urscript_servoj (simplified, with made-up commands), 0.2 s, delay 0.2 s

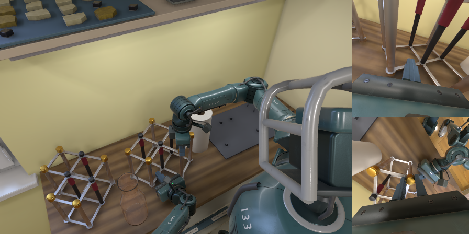R joints 79 50 -76 114 -95 98 -151, 414 -197 186, 0 0 -100, -55 83 0, 24. L joints 54 1 -107 79 -26 -62 -75, 494 -144 26, 88 -39 -29, -40 -92 1, 0. Torso joints 326. Base. Camera 123 308 906, 38 -62 -69, -85 -52 -1
right: servoj([1.3704, 0.8697, -1.3188, 1.9902, -1.6495, 1.7119, -2.6305])
right: rq_move(200)
left: servoj([0.9382, 0.0101, -1.8678, 1.3706, -0.4523, -1.0885, -1.3025])
left: rq_move(255)
set_torso([0.326])
set_base([0.000, 0.000, 0.0000])

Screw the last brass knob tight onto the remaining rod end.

right: servoj([1.3629, 0.8670, -1.3109, 1.9841, -1.6542, 1.7160, -2.3798])
right: rq_move(219)
left: servoj([0.9347, 0.0103, -1.8705, 1.3610, -0.4287, -1.0780, -1.3097])
